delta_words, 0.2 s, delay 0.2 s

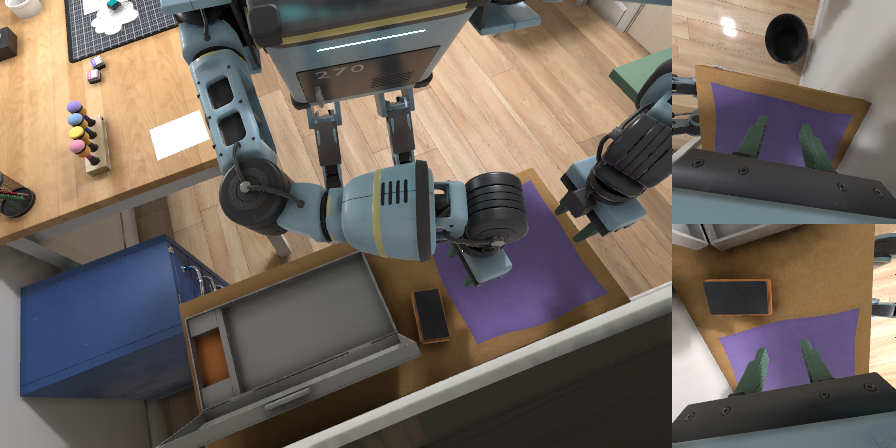R 146 648 216, 0 100 -1, -33 1 94, 45. L 342 649 289, -1 100 0, 33 0 -94, 45. Base. Camera 717, -10 90 42, 99 11 0

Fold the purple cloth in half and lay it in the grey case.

R down 51 away 3 cw 1 L right 1 down 49 near 1 cw 1
